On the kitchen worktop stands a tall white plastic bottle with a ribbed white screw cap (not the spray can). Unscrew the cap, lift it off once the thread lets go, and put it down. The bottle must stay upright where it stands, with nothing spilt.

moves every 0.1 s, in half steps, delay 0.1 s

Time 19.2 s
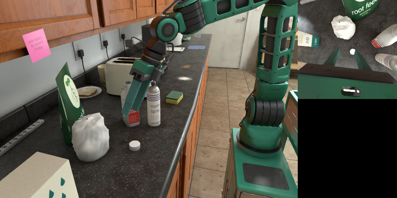C526 R482583393456589486533531589062e611494432

R505440504497502520500
R504466499
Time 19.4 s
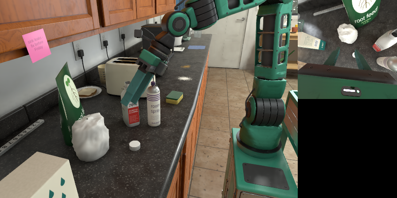C526 R481575393445582483529538588062e615494446

R503486498500500503500
hold
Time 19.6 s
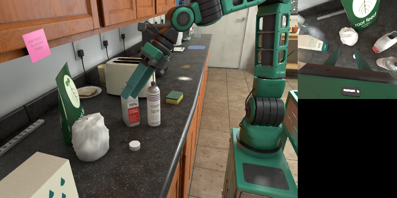C526 R481571393442580483528539588062e616495448

hold
hold
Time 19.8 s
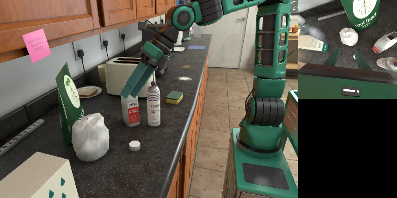C526 R481570393442579483528539588062e616495449

hold
hold
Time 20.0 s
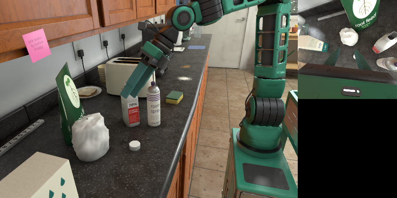C526 R481570393442579483528539588062e616495449

hold
hold
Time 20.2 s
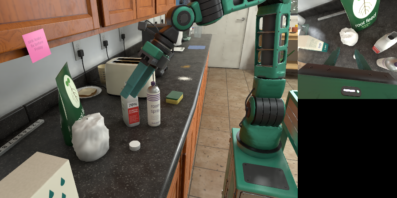C526 R481570393442579483528539588062e616495449

hold
hold
